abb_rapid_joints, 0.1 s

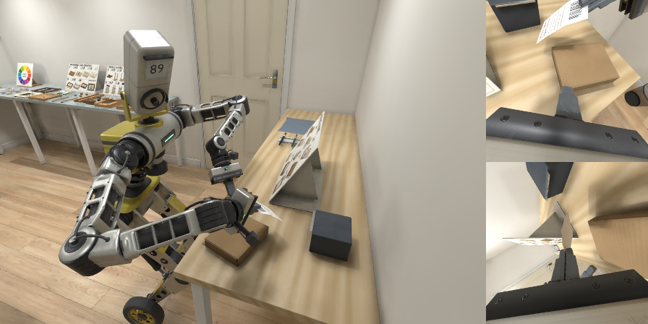R joints 47 70 -35 100 -56 61 52, 486 -249 142, 37 81 -47, -38 -33 -87, 0. L joints 103 11 -103 114 -126 51 70, 396 -134 75, 44 -56 -71, -79 -62 0, 0. Torso joints 258. Base. Camera 553 -823 606, -16 87 -48, 98 18 0
T_ROB_R: MoveAbsJ [46.7,70.1,-34.7,99.6,-56.4,60.9,51.6], vmax, fine, tool0;
T_ROB_R: g_MoveTo 0.2;
T_ROB_L: MoveAbsJ [103.2,10.9,-103.2,114.4,-125.8,50.9,70.0], vmax, fine, tool0;
T_ROB_L: g_MoveTo 0.0;
Set_torso [257.8];
Set_base [0.0,0.0,0.0];

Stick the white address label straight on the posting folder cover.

T_ROB_R: MoveAbsJ [45.0,70.3,-32.7,94.7,-48.0,74.2,38.9], vmax, fine, tool0;
T_ROB_R: g_MoveTo 0.0;
T_ROB_L: MoveAbsJ [103.2,10.9,-103.2,114.4,-125.8,51.0,70.0], vmax, fine, tool0;
T_ROB_L: g_MoveTo 0.3;
Set_base [-0.1,0.0,0.0];
